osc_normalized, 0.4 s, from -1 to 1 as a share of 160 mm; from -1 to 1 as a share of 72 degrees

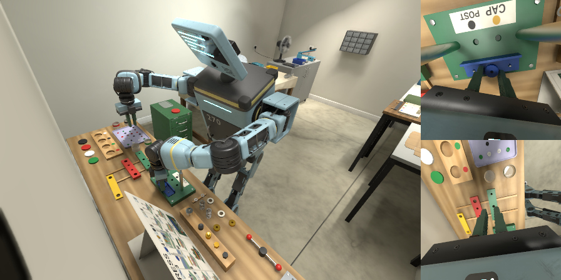R 416 -342 221, -1 -1 -100, -99 10 1, 15. L 470 -33 46, -2 1 -100, 48 88 -1, 33. Base. Camera 804 539 761, -62 -54 -58, -68 73 5

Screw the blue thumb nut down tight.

[0.000, 0.000, 0.000, 0.000, 0.000, 0.000, 0.73, 0.001, 0.029, 0.000, 0.015, -0.003, 0.650, 0.40, 0.000, 0.000, 0.000]
